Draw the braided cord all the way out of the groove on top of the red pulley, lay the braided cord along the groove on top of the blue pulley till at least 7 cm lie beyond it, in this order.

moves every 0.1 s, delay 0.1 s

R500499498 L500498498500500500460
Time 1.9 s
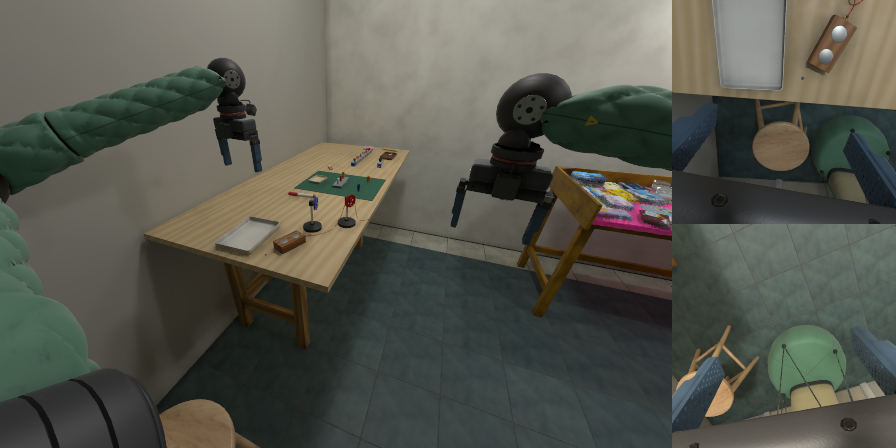C530 R571564356500600500586500450110e665525272 L432556429500600500587500450110e345535345

L505499501500500500460
L513501505500501500460e511491511
L525504511500502500460e520484519
R501499499 L537508517500503500461
L546509522501503500500
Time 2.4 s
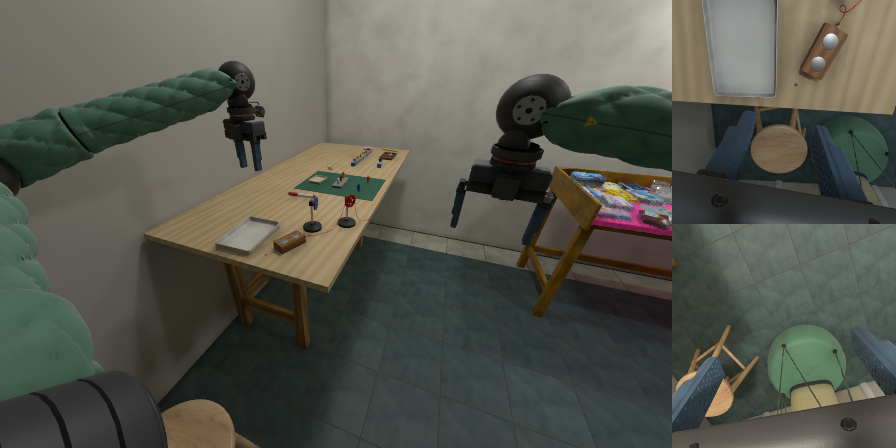C530 R571564356500600500586500450110e665526272 L439557433500600500586500448037e348533348

L550511523501504500500
L550510523501504500500e544472531
L551510524500504500500e548473531
R500498498 L550509524500503499500e549477530
L551511525501503499500e552482531
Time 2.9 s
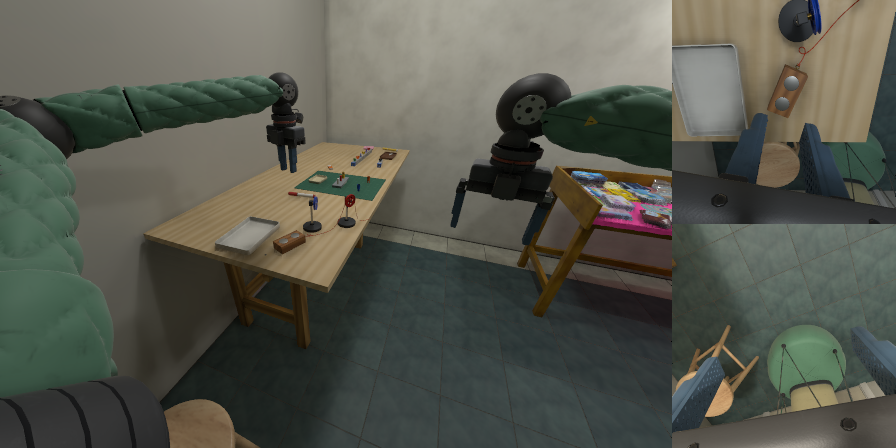C530 R571564355500600500586500450110e664525272 L465564446499600499582500443030e366519361

L550511524501504499500e553487530
L551511524501504500500e554499531
L551510524501504500500e555507532
L552511525501504500500e558506530
L551510525501504499500e559503526
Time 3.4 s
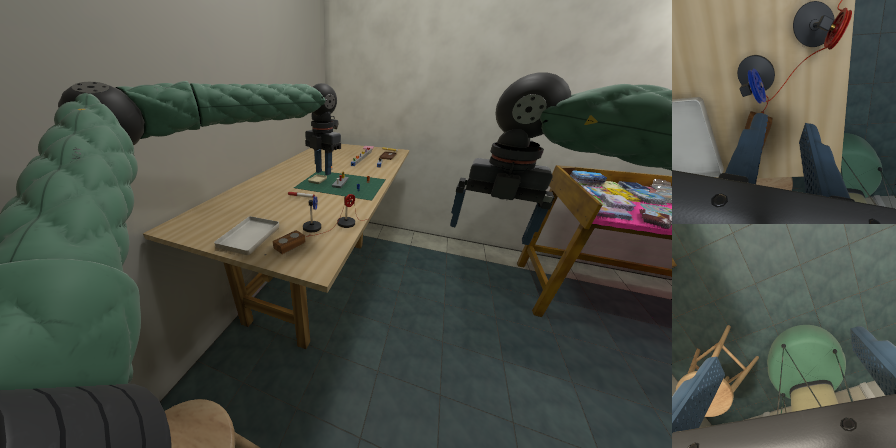C530 R571564355500600500586500450110e664525272 L491570459499600500578500437030e391514376

L550510524501504499500e562504524
L551511524501504500500e565506522
L550512524501503500500e567509521
L546520522501503500500e563515519
L540530520501503499500e557522517
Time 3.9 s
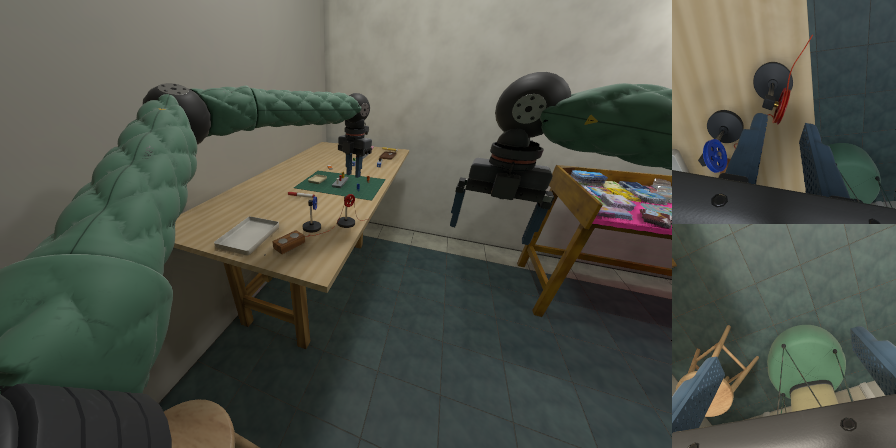C530 R570564355500600500586500450110e664525272 L516578472500600499574500433030e419515386

L529542514e545526514
L517549508501501500500
L507554503
L501554500e515532509
L500550499e514529507
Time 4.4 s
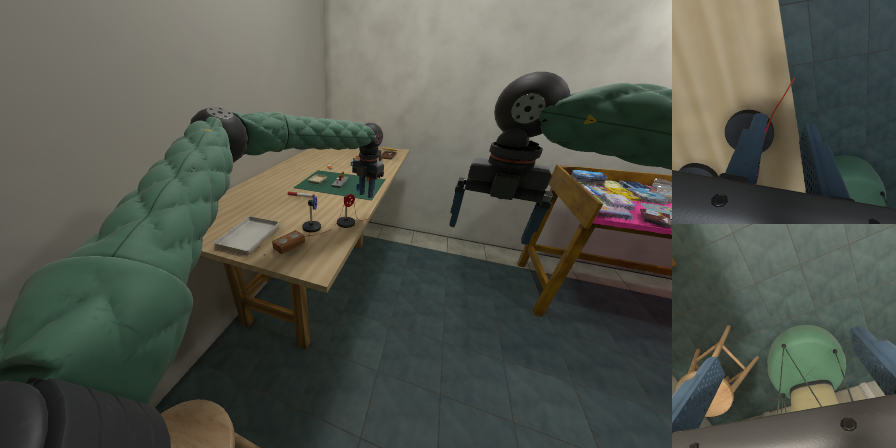C530 R570564355500600500586500450110e663525272 L527602478500600500572500431030e434526392

L500542499e514526506
L500531499e513523505
L500523498e514519505
L500514498
hold
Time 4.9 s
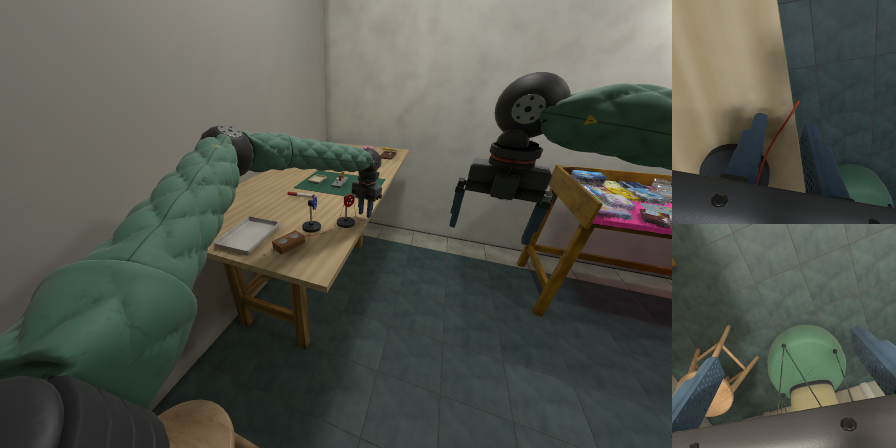C530 R570564355500600500586500450110e663525272 L527621478500600500572500431030e436535394

hold
hold
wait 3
L500497498
L500496497
hold
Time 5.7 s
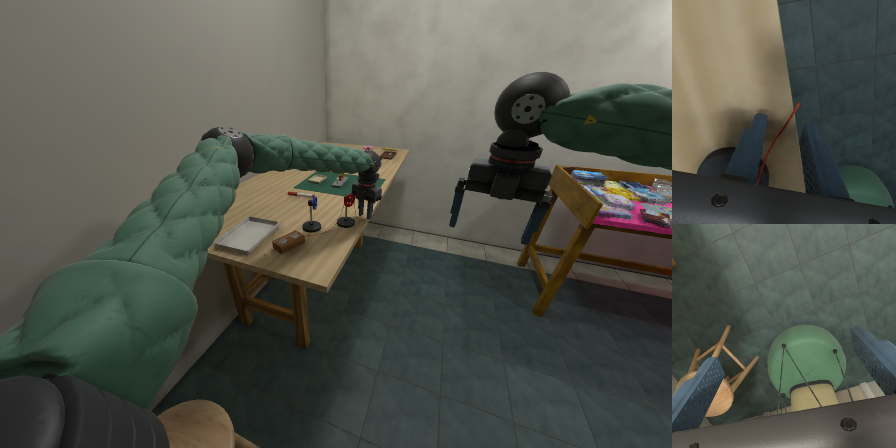C530 R570564355500600500586500450110e663525272 L527622478500600500572500431030e436535394

hold
hold
L501499499
L501501499
L501503499500500500485
L500503498
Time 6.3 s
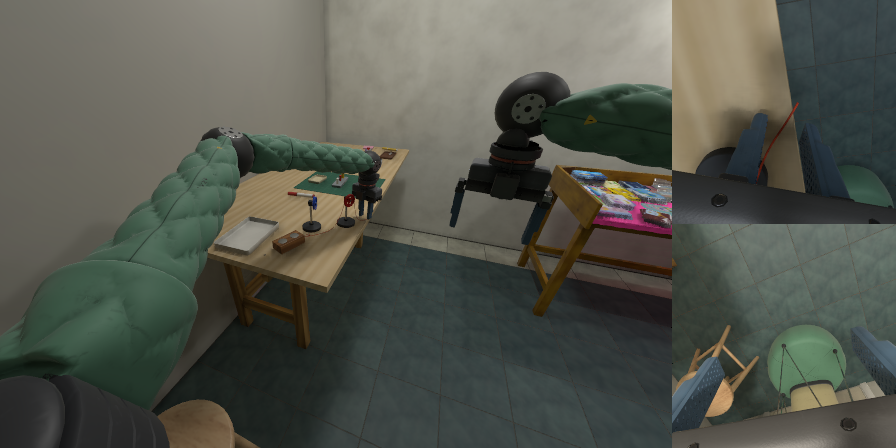C530 R570564355500600500586500450110e663525272 L527623478500600500572500431030e436535394

L500503498
L500503498
L501504499
L501504499
L500504499
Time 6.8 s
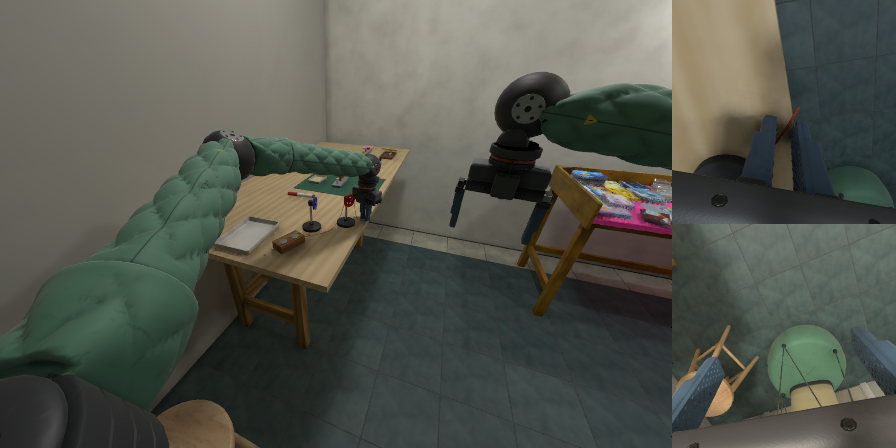C530 R570564355500600500586500450110e663525272 L527625478500600500572500431015e436537394

L500498498
hold
hold
hold
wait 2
L500498499500500500485
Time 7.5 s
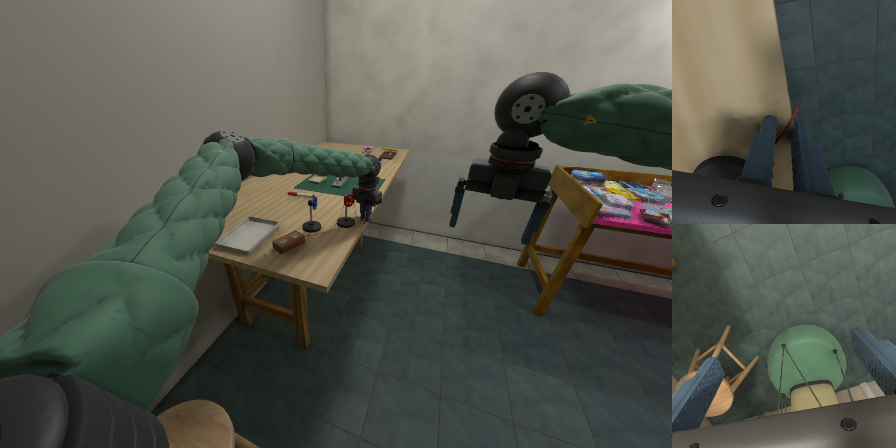C530 R570564355500600500586500450110e663525272 L527626478500600500572500431015e436537394

hold
hold
hold
L500497499
L500488498
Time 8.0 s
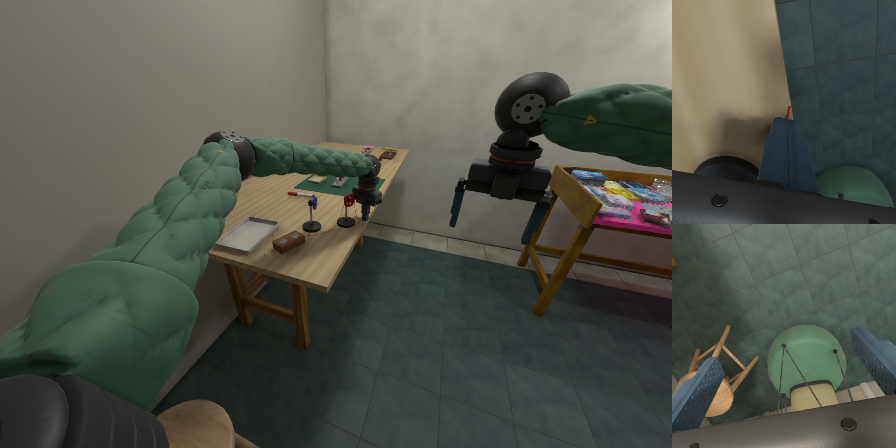C530 R570564355500600500586500450110e663525272 L527626478500600500572500431000e436538394

L499474498
L497457497e505488499
L494447496e501483497
L492441494e498481496
L490440492e497479495
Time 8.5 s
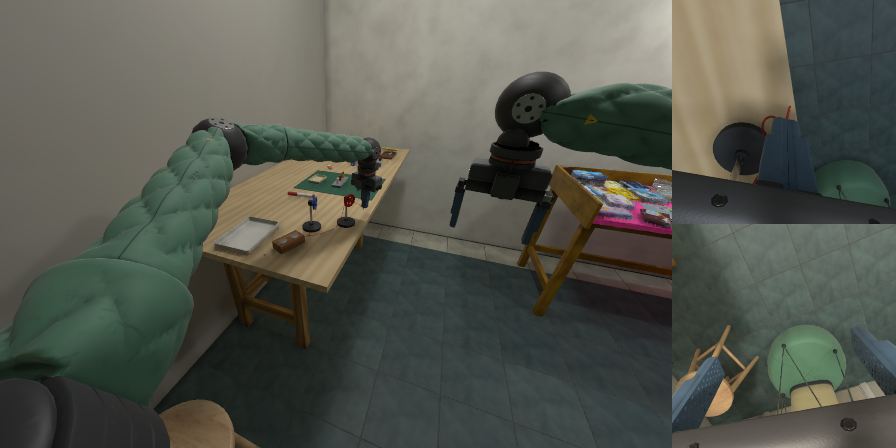C530 R570564355500600500586500450110e663525272 L526608477500600500572500431000e433531393

L488441491e496480495
L486442490e494481494
L484444489e493483494
L483443487e491483493
L481444486e490484493
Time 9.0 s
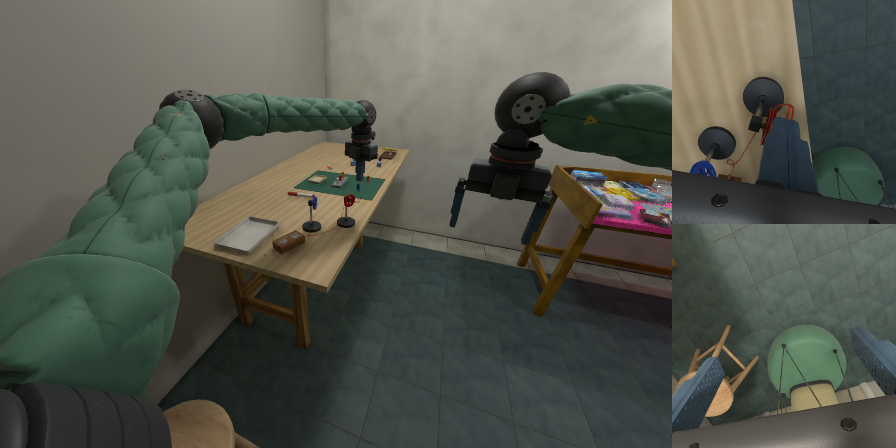C530 R570564355500600500586500450110e663525272 L519579473500600500572500431000e424517388

L479444485e489484492
L480452486e492487493
L482458488e494489494
L489473492
hold
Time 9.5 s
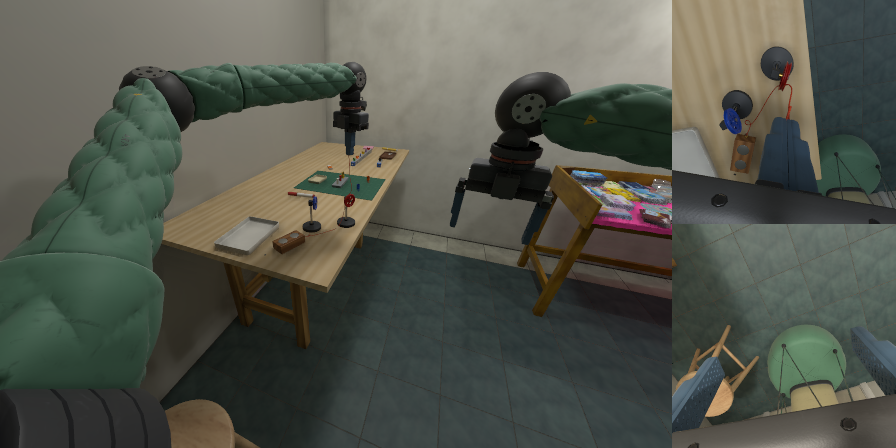C530 R570564355500600500586500450110e664525272 L509555467500600500572500431000e414508382

L499498498
hold
hold
hold
hold
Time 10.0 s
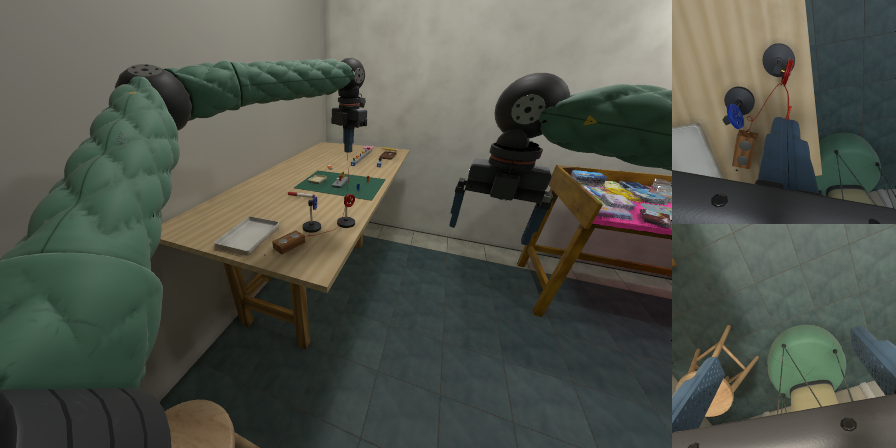C530 R570564355500600500586500450110e664525272 L508554466500600500572500431000e413507382

L501497497
hold
hold
hold
hold
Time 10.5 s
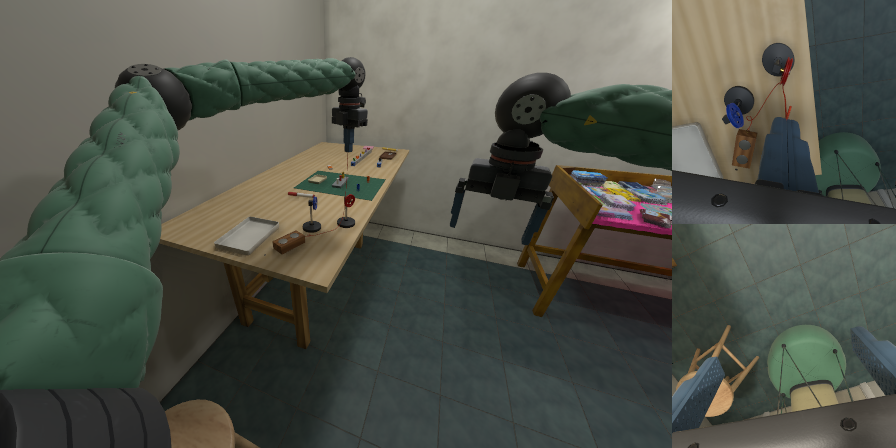C530 R570564355500600500586500450110e664525272 L509554466500600500572500431000e413507382

hold
hold
hold
hold
hold
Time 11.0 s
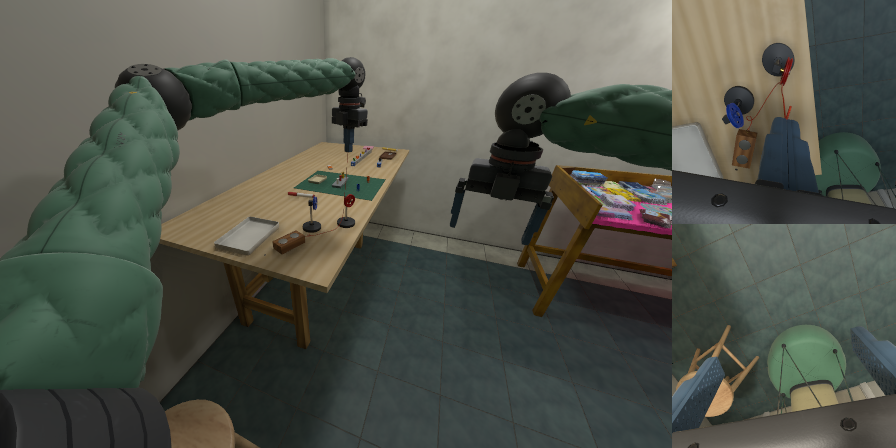C530 R570564355500600500586500450110e664525272 L509554466500600500572500431000e413507382

hold
hold
hold
hold
hold
